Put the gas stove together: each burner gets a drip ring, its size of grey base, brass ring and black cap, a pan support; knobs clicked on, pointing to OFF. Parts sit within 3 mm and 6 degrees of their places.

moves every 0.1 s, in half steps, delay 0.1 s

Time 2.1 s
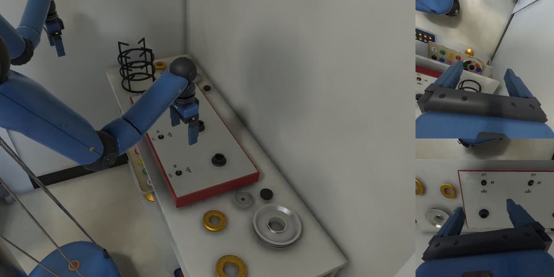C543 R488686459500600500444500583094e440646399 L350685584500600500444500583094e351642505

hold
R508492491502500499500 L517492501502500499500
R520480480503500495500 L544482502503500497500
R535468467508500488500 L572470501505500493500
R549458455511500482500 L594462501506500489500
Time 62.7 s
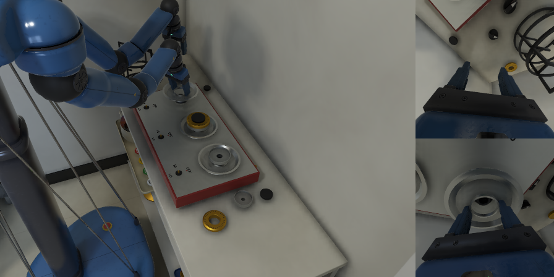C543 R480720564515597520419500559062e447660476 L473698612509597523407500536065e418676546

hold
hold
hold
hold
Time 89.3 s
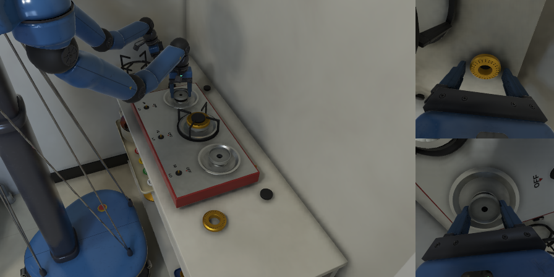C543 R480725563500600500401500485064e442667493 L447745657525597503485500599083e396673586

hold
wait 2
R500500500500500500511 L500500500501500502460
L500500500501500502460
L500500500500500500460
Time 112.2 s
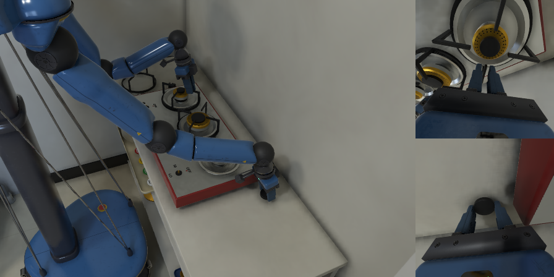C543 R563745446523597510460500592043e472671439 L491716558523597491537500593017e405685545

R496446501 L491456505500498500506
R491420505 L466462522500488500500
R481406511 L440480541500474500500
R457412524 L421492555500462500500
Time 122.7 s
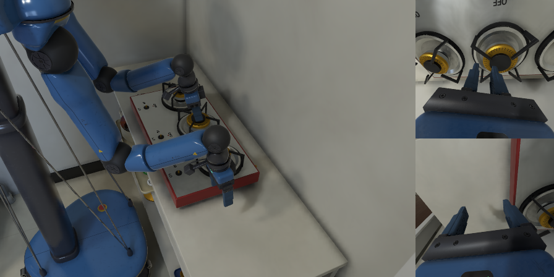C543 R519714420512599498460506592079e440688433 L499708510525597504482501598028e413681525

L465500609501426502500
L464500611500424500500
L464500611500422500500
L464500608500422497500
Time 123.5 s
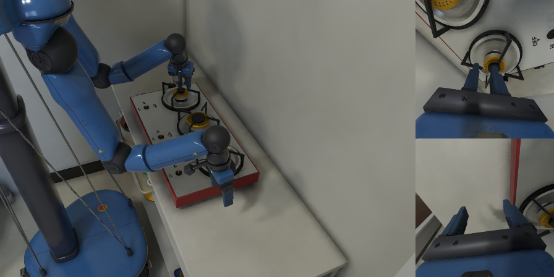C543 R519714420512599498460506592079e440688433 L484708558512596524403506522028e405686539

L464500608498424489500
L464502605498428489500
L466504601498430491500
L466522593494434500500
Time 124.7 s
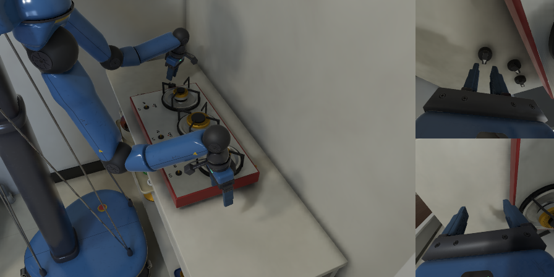C543 R519714421512599498460506592079e440688433 L465733610477597510457499410028e410679561

hold
hold
L500500500
hold
L500506500500498500500
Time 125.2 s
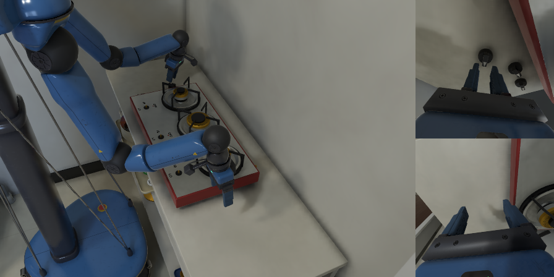C543 R519714420512599498460506592079e440688433 L465735610478597511458500409028e410679561

L497520503500496500500
L495526504500496500500
L498526501
L501522502
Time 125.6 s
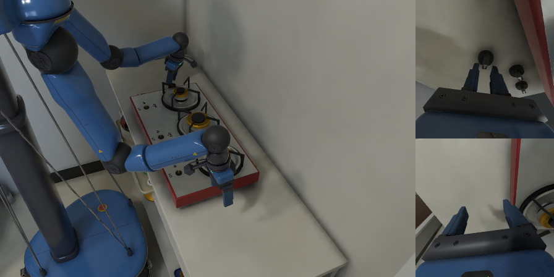C543 R519714420512599498460506592079e440688433 L464739611477597510460500408028e410679562

L500520500
L500514500500500500473
hold
hold
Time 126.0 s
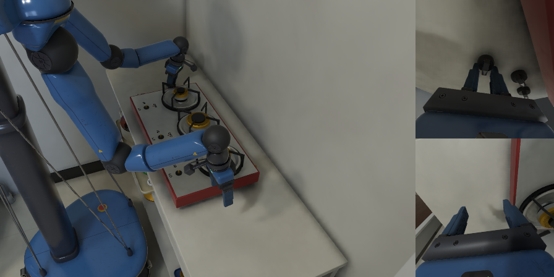C543 R519714420512599498460506592079e440688433 L464743611477597510460500408028e411679562

hold
hold
hold
L499486496500502500500
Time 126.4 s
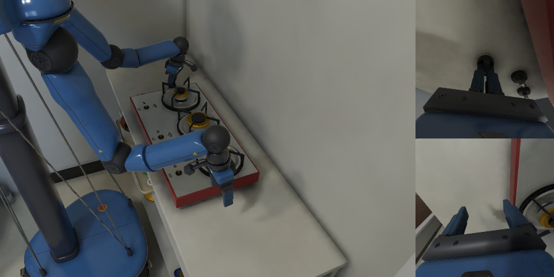C543 R519714420512599498460506592079e440688433 L464743611477597510460500408011e411679562

L496464490
L492442475500516500500
L485428458500538500500
L480422446502556499500
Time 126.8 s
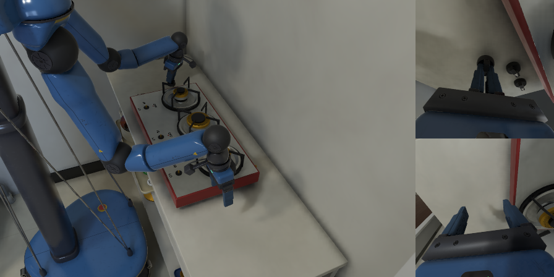C543 R519714421512599498460506592079e440688433 L463734607479597512451500413011e408681560

L479424442503566497500
L483430443506570495500
L487436448508572491500
L488440449509574492500
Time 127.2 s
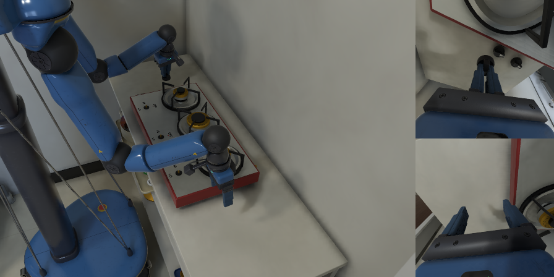C543 R519714420512599498460506592079e440688433 L459718595492597524415506447011e397687550

L488444449510574494500
L487454445509572495500
L483464441507572499500
L482478436507572505500
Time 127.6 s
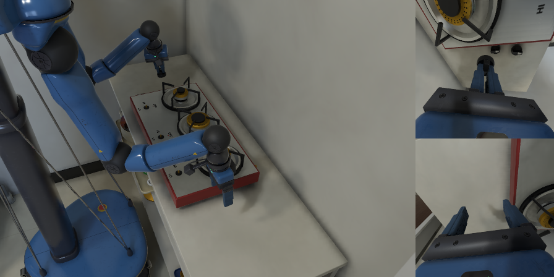C543 R519714420512599498460506592079e440688433 L456707583512595529401513501011e386691542

L481492429505572509500
L477504425504572510500
L473514420500572513500
L472526419499572514500
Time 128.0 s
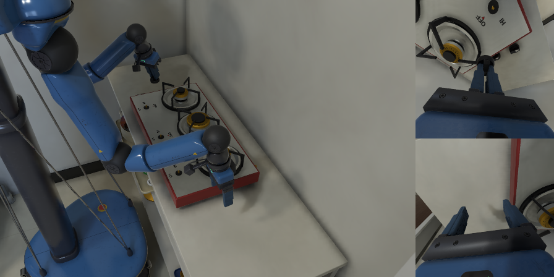C543 R519714420512599498460506592079e440688433 L452705567521595523416506554011e375692537

L472538416499572514500
L475548429498562510500
L484552451498546504500
L492542472498530501500
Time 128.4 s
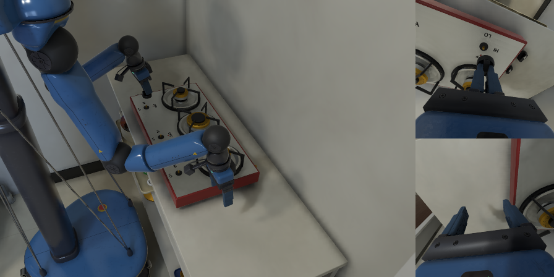C543 R519714420512599498460506592079e440688433 L446714550522597512452500588011e363692535

L495526488
L499512496
L500502500500500500500
hold
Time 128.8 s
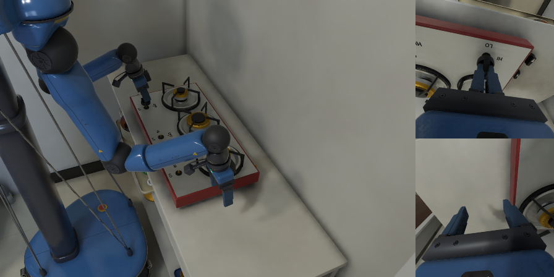C543 R519714420512599498460506592079e440688433 L445719548523597510460500592011e358692535

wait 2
L501506502
L503516500
L500520500
L499520498
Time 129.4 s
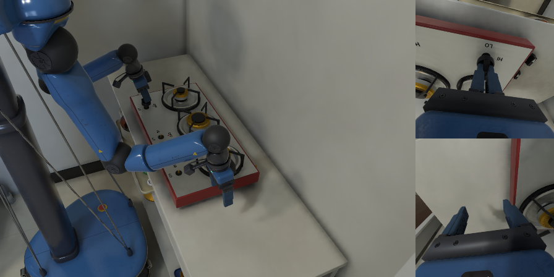C543 R519714420512599498460506592079e440688433 L445721548523597510460500592011e358692535

L500520500
L500522500
L501522502
L501524502
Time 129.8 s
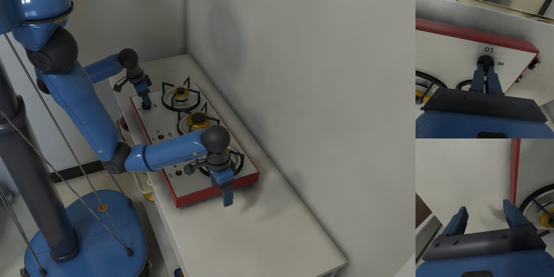C543 R519714420512599498460506592079e440688433 L445725548523597510460500592011e356691534

L501530502
hold
L501516502
L500504500
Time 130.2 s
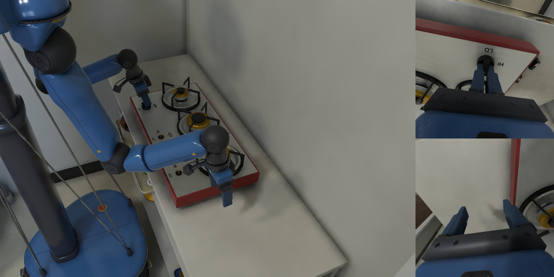C543 R519714420513599499460506592079e440688433 L445725548523597510460500592011e356691534

L500502500
L500500500
hold
hold
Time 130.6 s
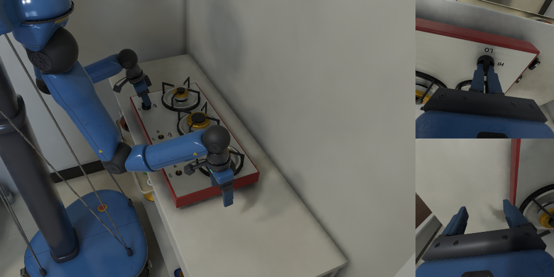C543 R519714420512599498460506592079e440688433 L445725548523597510460500592011e355691534

R500500500
hold
L500500500500500500512
hold
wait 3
